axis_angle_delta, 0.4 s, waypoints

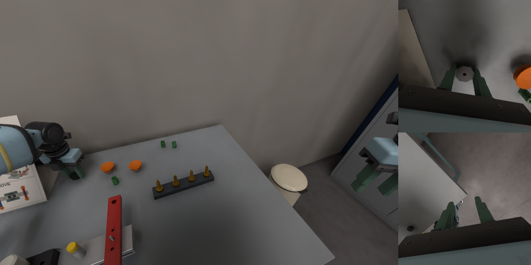R 398 -384 220, 1 0 -100, -15 -99 0, 45. L 589 482 18, 0 0 -100, 3 -100 0, 36. Base. Camera 187 0 535, 79 0 -61, 0 -100 0

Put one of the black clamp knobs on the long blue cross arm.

right position: 0.0 0.0 0.0
left position: -3.0 0.2 6.3; rotation: 0.07 0.23 0.97 1.5; gripper: 2.6
base: 0.0 0.0 0.0
